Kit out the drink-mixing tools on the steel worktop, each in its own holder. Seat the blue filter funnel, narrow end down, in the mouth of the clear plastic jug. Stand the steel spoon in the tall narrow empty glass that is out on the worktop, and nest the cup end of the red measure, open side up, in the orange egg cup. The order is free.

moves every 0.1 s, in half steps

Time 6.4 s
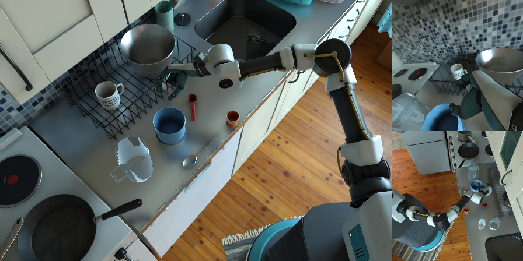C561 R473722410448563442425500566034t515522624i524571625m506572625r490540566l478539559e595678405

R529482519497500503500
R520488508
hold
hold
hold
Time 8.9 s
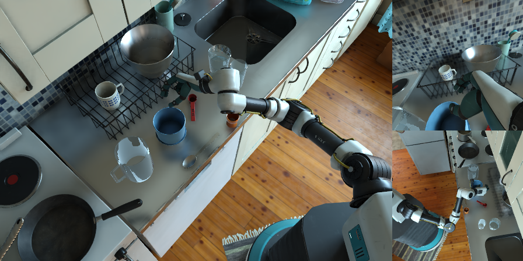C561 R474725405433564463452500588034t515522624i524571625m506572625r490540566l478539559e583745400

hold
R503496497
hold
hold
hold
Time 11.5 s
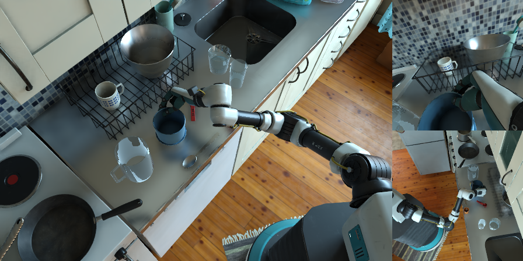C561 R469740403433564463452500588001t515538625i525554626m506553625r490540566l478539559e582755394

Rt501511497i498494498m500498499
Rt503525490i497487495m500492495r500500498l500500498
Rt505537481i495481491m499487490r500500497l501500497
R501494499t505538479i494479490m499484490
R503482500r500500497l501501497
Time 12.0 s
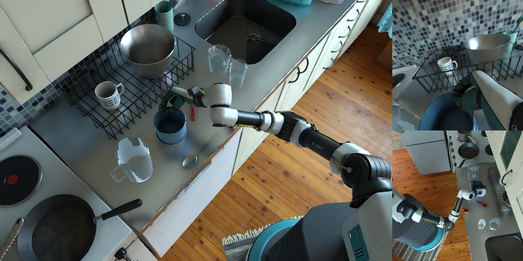C561 R469740403433564463452500588000t515541624i525553626m505552624r490540563l479539557e582755394

R503466500i494479490r500500497
R503446497l500500498
R503430497t506538479i494482491m500484490r500500497l500500498
R503410497
R501392496t508538478i495484492m500482489r500501497l500501498
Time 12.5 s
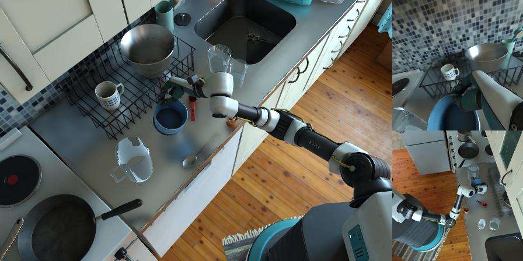C561 R469724403433564463452500588000t513541624i524550625m507554625r490540559l479540553e575751393

R497382489499502499500
R489386479496506499500
R473400459493512499500r500501498l500501499
R456412438490518496500
R444424419487524494500
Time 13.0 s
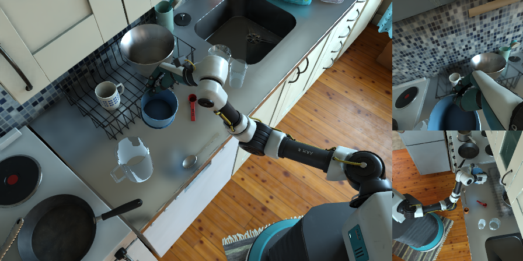C561 R462699394431564466461507592000t513541624i526549625m506554625r490542556l478542551e548737372

R439440412486528495500t509538478i493486493m499481488r499502499
R438464411486530495500
R441484416486528495500
R453502430487522496500
R468514452491516498500i494484492
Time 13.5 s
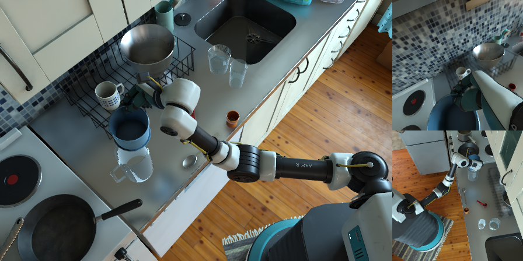C561 R448693375427563474482519596000t514541624i525550625m506554625r489543556l478542551e534722344

R486512477
R497502492
hold
hold
hold
hold
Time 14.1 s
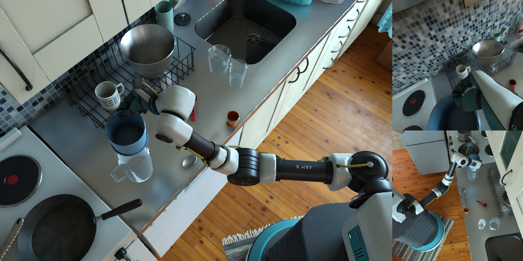C561 R446696373427563475485521597000t513541624i522551625m506554625r489543556l478542551e534722341

R501502496493506499500
R500508497489510498500
R497514497486512495500
R497520497486512495500t511538478m499480488
R500530497
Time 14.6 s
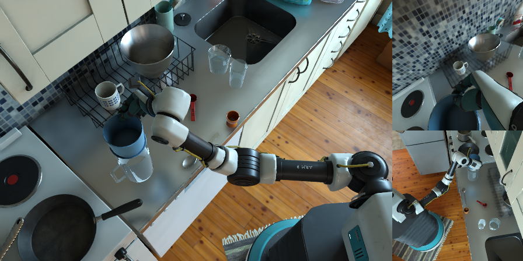C561 R444699372426563475493530595000t513541624i522551625m506554625r489543556l478542551e534721340

R503540497496502499500
R503542497
R503540497
R504534498
R504526498
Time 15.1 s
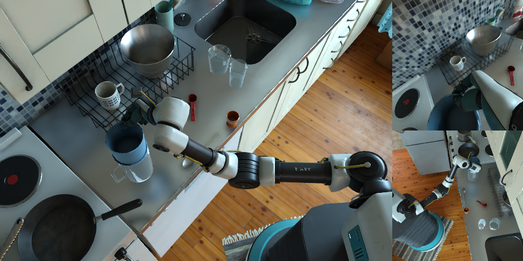C561 R444711372426563475494531595000t513541624i522551625m505554625r489543556l478542551e535730341

R504512498
hold
hold
hold
hold
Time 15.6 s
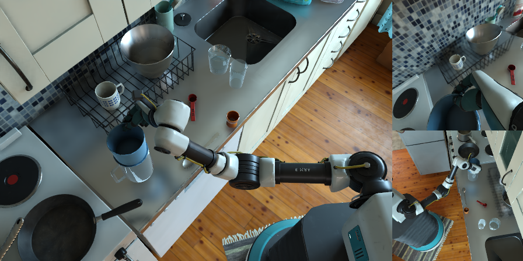C561 R444713372426563475494531595000t513541624i522551625m505554625r489543556l478542551e536732341

hold
R503496500
hold
hold
hold
Rt506521492i499491497m500490495
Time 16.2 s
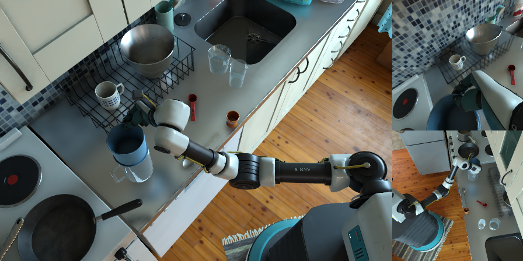C561 R444713372426563475494531595000t513541624i522551625m505554625r489543556l478542551e536732341

Rt499500500i500499500m500499500
Rt500498500i500502500m500502500
Rt500497499i499505500m500504500
Rt501491499i500512501m500511500r500499502l500500502
Rt502484499i500517500m500518500r501497503l500500503
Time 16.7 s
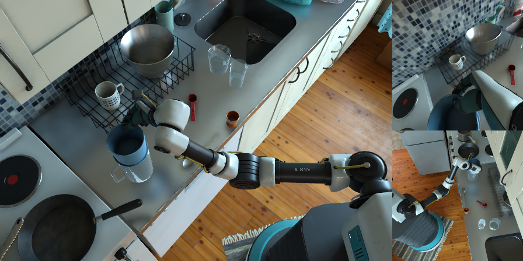C561 R444713372426563475494532595006t513536624i522556626m505559625r489543556l478542552e536732341

Rt502488500i501513500m501511500r500499505l500499504
Rt501494500i501507499m501504500r500499503l501497504
Rm501498500r500501505l501497504
Ri501500500r500499505l501499503
R507486498r500499505
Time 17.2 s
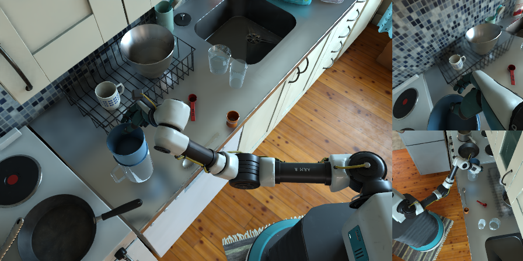C561 R444713372426563475494532595029t514525624i523569625m506569625r490541563l478539558e536732341

R514470502l501500502
R523452505
R527440506501500501500l500500501
R526444505
R520452505
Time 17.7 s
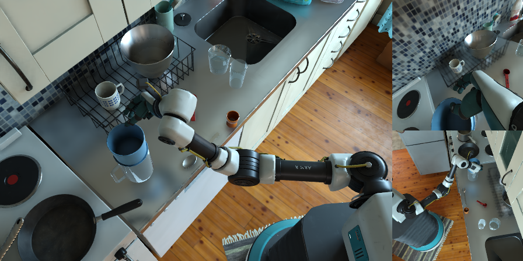C561 R449702374426562475494531595029t514525624i524568625m506569625r490540566l479539560e535726342

R514470502
R508484500
hold
hold
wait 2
R503498497e503498503
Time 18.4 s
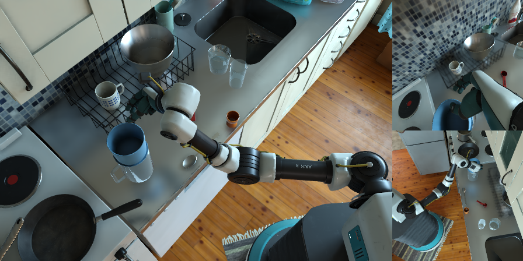C561 R451698375426563475494531595029t514525624i524568625m506569625r490540566l478539560e534724343

Re506496503
Re509494502
R501500499e509494502
Re510492504
R501500499e513492504
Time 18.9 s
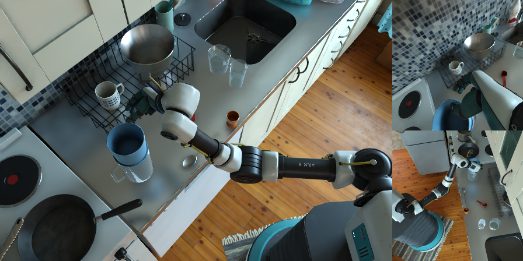C561 R450699375426563475494531595029t514525624i524568625m506569625r490540566l478539560e536722343

Re516488504
Re516488504
Re517486502
R503502497e519486503
Re519482503
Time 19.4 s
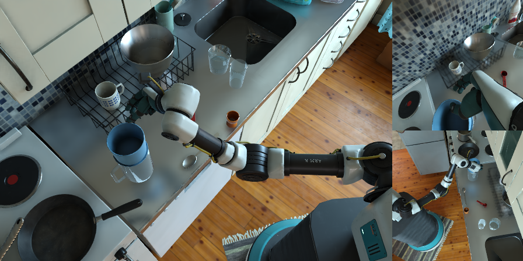C561 R451699375426563475494531595029t514525624i524568625m506569625r490540566l478539560e540719343

Re519484503
Re519482503
Re519480503
R504496498e519480503
Re519480503
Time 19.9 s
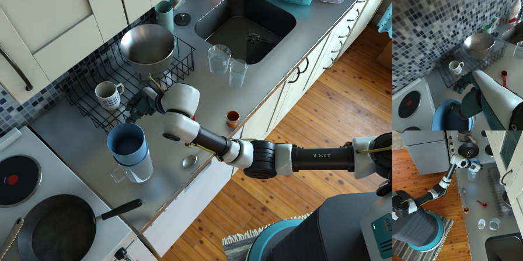C561 R451699375426563475494531595029t514525624i524568625m506569625r490540566l478539560e545715344

Re517480505
Re516480504
Re514482502
R503496497e511482502
Re509484502
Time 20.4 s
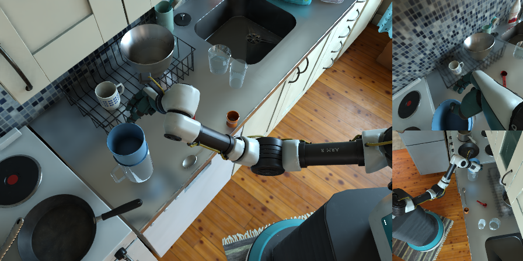C561 R451699375426563475494531595029t514525624i524568625m506569625r490540566l478539560e550710344

Re506488503
hold
R503494497e503492503
hold
hold
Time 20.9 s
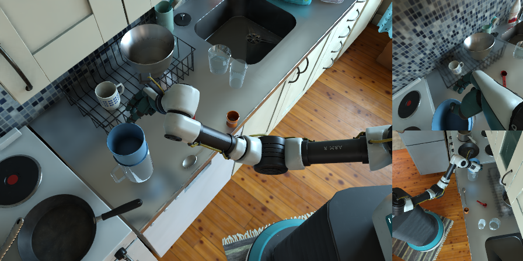C561 R451698375426563475494531595029t514525624i524568625m506569625r490540566l478539560e551708344

hold
hold
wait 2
Rt501499501i500502501m500499500
Rt500491502i498512502m499490494
Rt500477502i496525502m499477475
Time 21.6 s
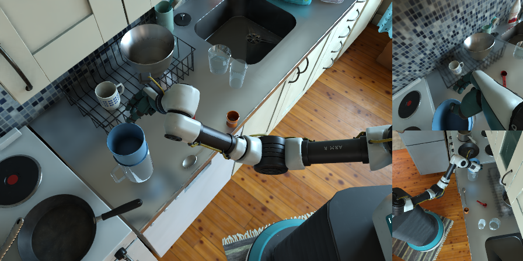C561 R451699374426563475494531595031t515523625i524572627m506566624r490540566l478539560e551708344

Rt500469499i493531498m499477460
Rt501472497i495525496m501487463
Ri495513496m501496476
hold
Rt500497499m500499494
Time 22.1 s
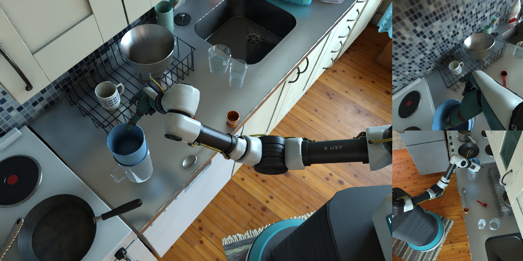C561 R451698375426563475494531595070t515489623i516605624m506543578r490540566l478539560e551708344

Rm500500496
Rt500502500i500499500
R516500501503498497500t500516501i500489502
R537508504510492492500t500517498
R561522510516484488500t500515495i500485496
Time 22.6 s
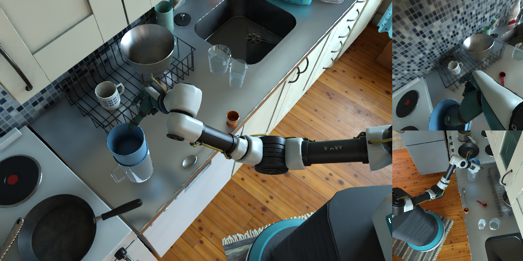C561 R454700375428565475493529596055t516500624i515597626m506543575r490540566l478539560e552710345

R577538514519478485500t500512488i500488492
R584548515522476482500t500511485i500488485
R583554513523474483500t501512488i501489486
R578558512523472483500t501513493i501490490
R574562511522472482500i501490496
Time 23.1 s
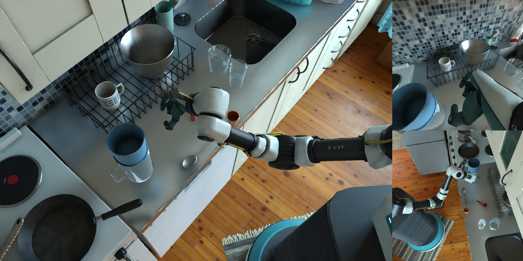C561 R475714379444579476475512596026t516519607i516576609m506543575r490540566l478539560e567726355

R571564511519472482500t501504499
R571568511519472482500i501495500
R568568511519470482500t500499500i501496500
R565568508518470484500
R563570509518470484500t500501500i500499500
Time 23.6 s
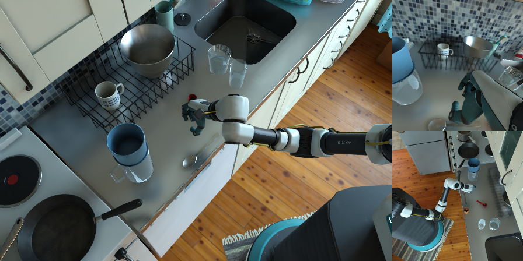C561 R493732382464591479452501588017t517523607i518568608m506543575r490540566l478539560e589736369

R560574509516470482500t500503499i500496499m500500499r500500499l501500499
R557574509515470484500t500502500i499500500r500501500l501500500
R556574507512472484500t500503499i500497499r500500499l500500499
R547566505509476487500t500501500i500502500m500500501r500500501l500500501
R534552504508482491500
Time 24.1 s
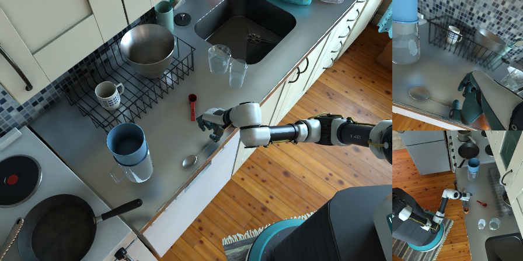C561 R508752385482597483431500572013t517527606i517566607m506543574r490540566l479539559e609736380

R520532502505488494500
hold
Rr500500499
hold
hold
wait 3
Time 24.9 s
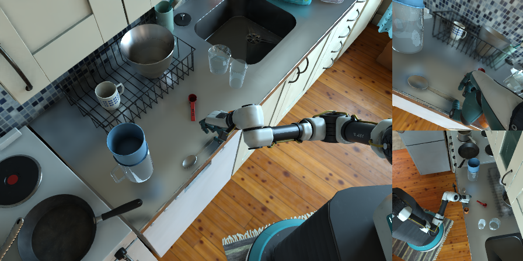C561 R511757386486598485427500569014t517527606i517568607m506543575r490540566l479539560e613736382

R498498496
hold
hold
R499500499
R499514499
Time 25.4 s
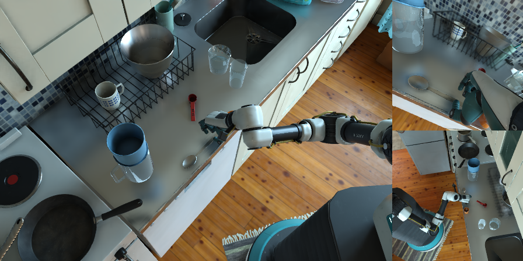C561 R510757385486598485427500569014t517527606i517568607m506543575r490540566l479539560e612736381

R497530497
R499538499
R499536499
R500532497
R500526497
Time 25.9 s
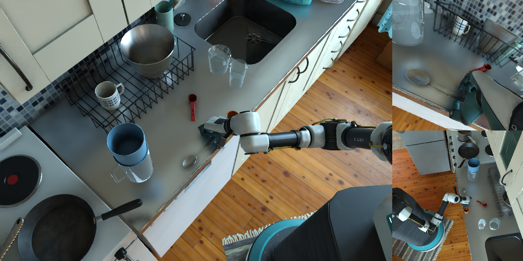C561 R510767385486598485427500569014t517527606i517568607m506543575r490540566l479539560e613739376

R500514497
R501504499
hold
Rt500499501
Rt500504501i500496501
hold
Ri500495500
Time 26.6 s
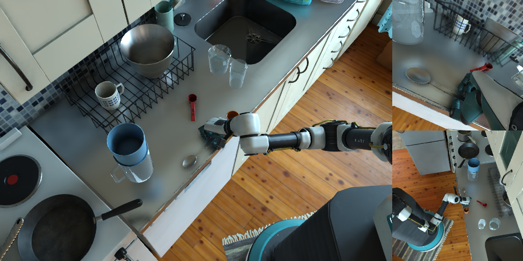C561 R510768385485598485427500569010t517529606i518565608m506543575r490540566l479539560e614740375

Rt500503500i500495500
Ri501495500
Ri501495500
Rt500502500i501495500
Rt500503500i500495500
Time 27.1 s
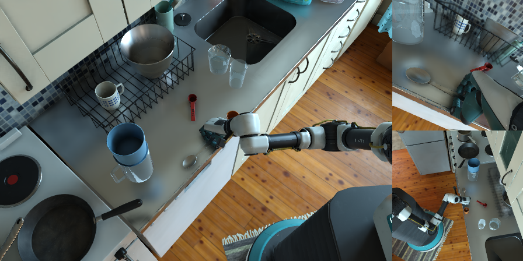C561 R510768385485598485427500569004t518532606i519559608m506543575r490540566l479539560e614740375

Rt500503500i500495500
Rt500501500i499500500
Rt500501499i500498499m500500499l500500499
Rt501504498i501496497m500500497r500500497l501500497
hold
Ri501495497m500500497r500500497
Rm500500497r500500497l501500497
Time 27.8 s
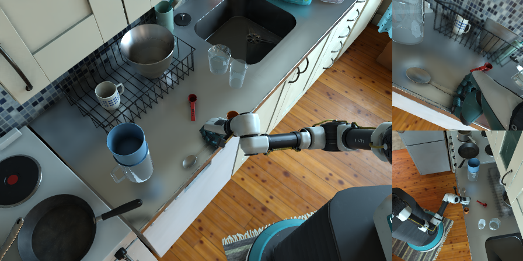C561 R510768385485598485427500569002t518534606i519557608m506543572r490540563l479539557e614740375

hold
Ri501494498m500500497r500500497
R500500497501500499500t500505498i501493497m500500497r500500497l500500498
R499494499505500494500t501507497i502491496m500500497l500500498
R499486499508500491500t501508496i502491495m500500497r500501497l500501498
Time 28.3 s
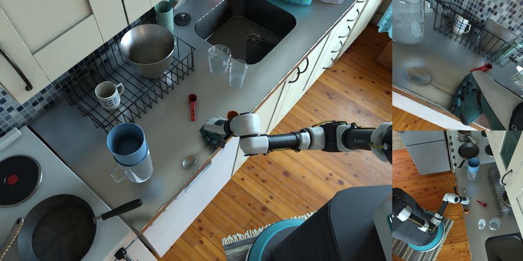C561 R510768385487598486427500569002t518534606i519557608m506543567r490540559l479539554e613740374

R498478496512500490500t501509496i502490495m500500497l500501498
R498474493514500488500t500509495
R495470493516500485500
R495468493519500482500m500501499r499501499l500501499
R492462490523500478500
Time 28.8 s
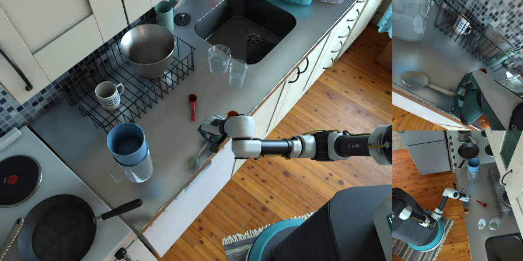C561 R509762385499600499427500569001t517534607i520556609m506543564r490541557l479540552e603743366

R491458486527500473500
R488454484530498473500t501509495m500501499r500502499l500501500
R486454482530498473500
R485454481530500473500
R482456478528500472500
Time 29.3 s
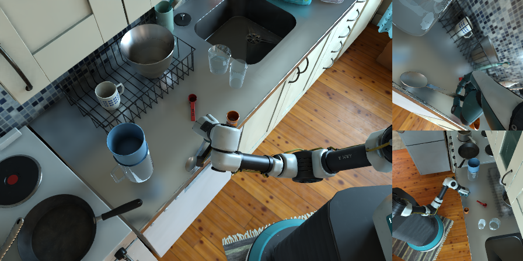C561 R507751383522595524427500568002t517534607i520557609m506545563r490543556l478542551e584741347

R481458477528500472500
R480460474529500475500
R479462473529500475500
R477466471530500473500
R476468470530500473500
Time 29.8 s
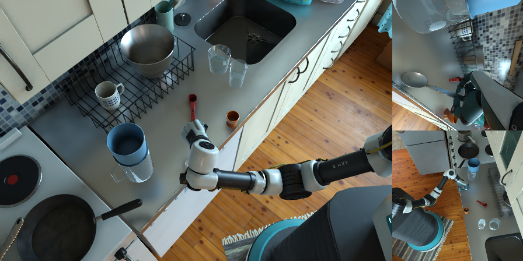C561 R502741377544577546427501569002t517534607i520557609m506545563r490543556l478542551e570733332

R476466470529498475500
R482448478529500475500
R493428493527500476500
R514418526516504482500
R532422559507508490500t502506497i500493496
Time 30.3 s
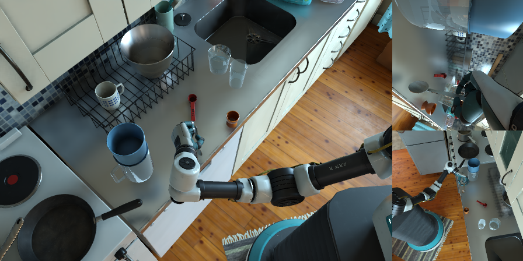C561 R499726375559554560428501569002t517534607i520557609m506545563r490543556l478542551e562725328

R545430582503510494500t501504498i499495497
R546438589503508494500m500500501r500500501
R548444590504506496500
R549446588504506496500
R551448590504506496500t500505497
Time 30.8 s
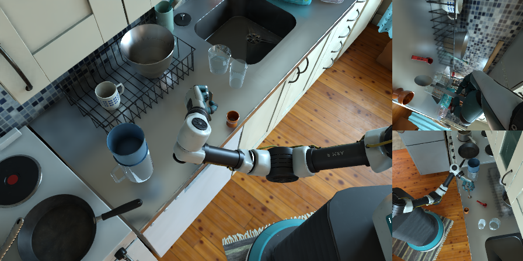C561 R511711398565549557433502574003t519533607i518557609m506545563r490543557l478542551e562724345

R549452591506504497500
R551458593507500495500i501495497
R552460594508498494500l501499501
R554466595510496495500
R554468595510494495500m500500501
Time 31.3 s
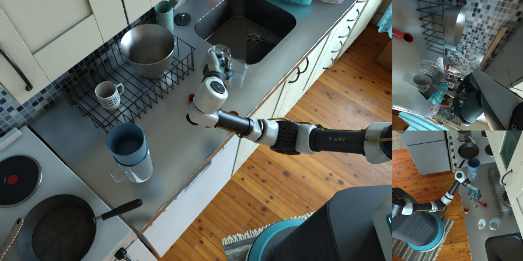C561 R524701423567543560433501575003t519533607i518557609m506545564r490543557l478541552e570722368

R554474595510492492500
R554478595511492491500t500504498
R554486595511490491500
R551492587511488491500t499506497i501494496m500500499l500500499
R541496570511490491500t499505497i501495497r500500499l500501499
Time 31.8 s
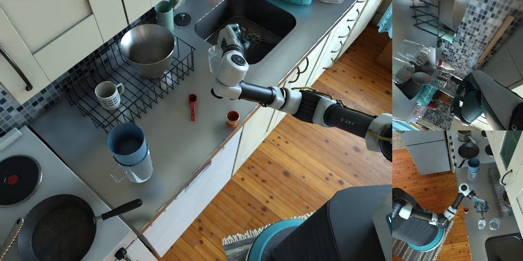C561 R537696449565532569427500569003t518533607i518557608m506545564r490543557l479541552e592716393

R530500547507494493500t499506497i501494497
R517500523503496497500t500505497i501495497m500500499
hold
Rm500500501r500500501
Rl500499501
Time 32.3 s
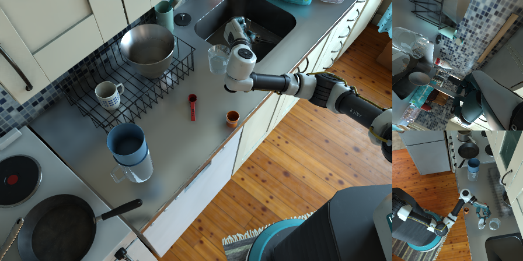C561 R541697456564528572425500566003t518533607i518557608m506545563r490543556l478542551e601710401

R498498496
R490500488
R480504474
R476508467
R475514469
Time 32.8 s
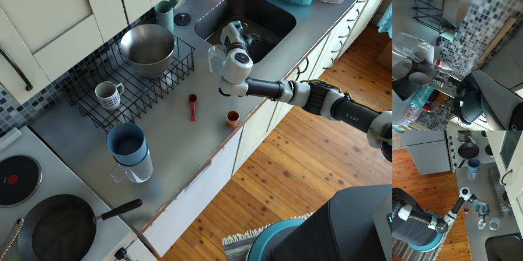C561 R538698452564528572425500566002t518533607i518557608m506545564r490543557l478541552e596716395

R485524481
R495536490
R503542497501500499500
R501544499
R501546499501500499500
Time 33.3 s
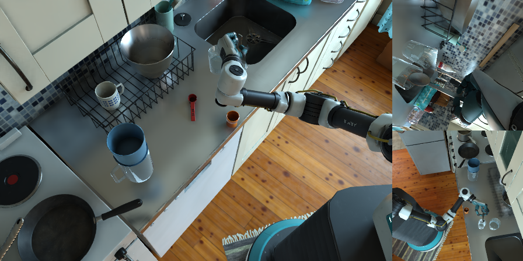C561 R536708450564527572425500566002t518533607i518557608m506545564r490543557l478541552e595722391

R500548497503500497500
R500550497501498496500
R497552497503498494500
R499550499503498494500
R499550499503500494500
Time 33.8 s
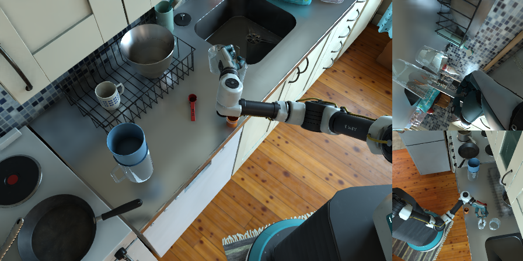C561 R535722450564523573425502566002t518533607i518557608m506545564r490543557l478541552e597727386

R499540499501500496500
R498530496503500497500
hold
R500502497
hold
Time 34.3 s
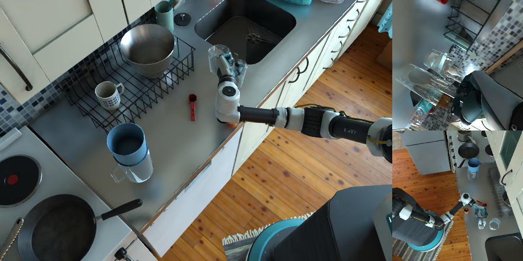C561 R534729450565520573425503566002t518533607i518557608m506545564r490543557l478541552e597730383

hold
Rt500503498i501496498
R503496497t500501499i500499499
Rt500499500i500501500
Rt500496500i499503500
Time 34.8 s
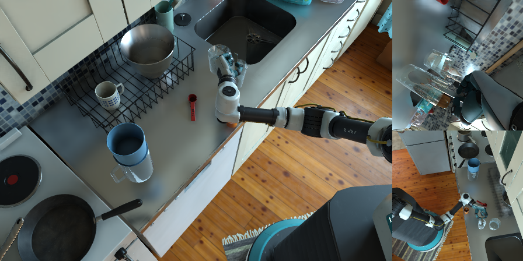C561 R534729450565520573425503566003t518533607i518557608m506545564r490543557l478541552e597730383

Rt500494500i499505500
Rt499490500i498513500m500499504r500500502l500500502
Rt499493500m500499507r500497504l500499503
Rt499496500m500499507r500497504
Rm500500506r500499503
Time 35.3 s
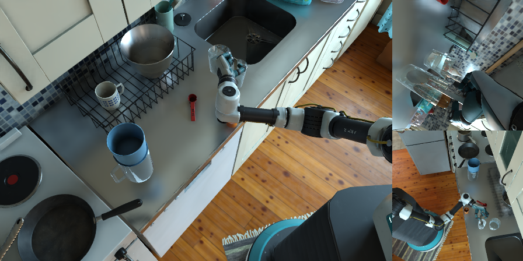C561 R534729450565520573425503566019t517523607i517570608m506544570r490540561l478540555e597730383

Ri500500499r500500502l501498503
R498496496r500500502
R485492481m500500501r500500502l501499503
R470490462r500500502
R458488448r500500502
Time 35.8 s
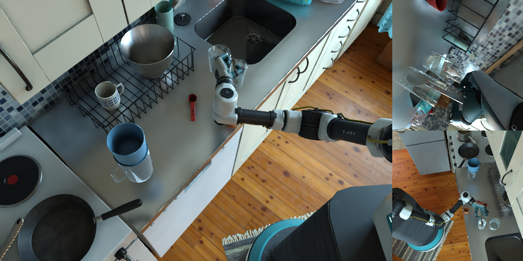C561 R531728446565521573425503566019t517523607i517570607m506544574r490540564l479538558e594731380

R454486444r500500502l500500501
R458486451
R470490462
R486494479l500501501
R497496492
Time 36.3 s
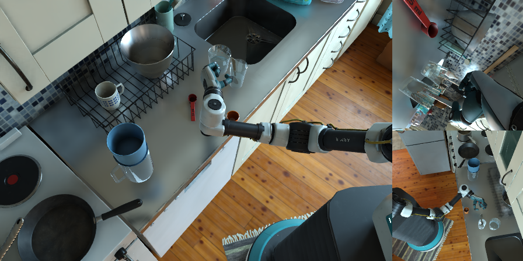C561 R522726436565520573425503566019t517523607i517570607m506544574r490540566l478539559e583732370

hold
hold
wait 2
R503496497
R506496497
hold
